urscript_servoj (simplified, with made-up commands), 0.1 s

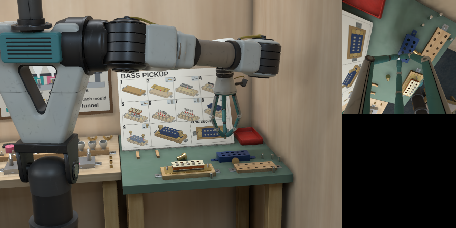R joints 72 58 -80 91 79 -85 -154, 597 -415 85, 1 -1 -100, -99 -12 0, 4, tips 0 -9 198, 7 4 199, -7 5 199. Torso joints 440. Base. Camera -1154 -473 653, 95 13 -27, 13 -99 -3
servoj([1.2632, 1.0175, -1.3919, 1.5925, 1.3861, -1.4871, -2.6896])
rq_move(249)
set_thumb([0.000, -0.009, 0.198])
set_index([0.007, 0.004, 0.199])
set_middle([-0.007, 0.005, 0.199])
set_torso([0.440])
set_base([0.000, 0.000, 0.0000])

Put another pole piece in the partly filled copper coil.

servoj([1.2214, 1.1412, -1.3920, 1.8678, 1.3818, -1.4782, -2.7191])
rq_move(253)
set_thumb([0.000, 0.002, 0.194])
set_index([-0.008, -0.005, 0.192])
set_middle([0.008, -0.005, 0.192])
set_base([0.000, 0.000, -0.0001])
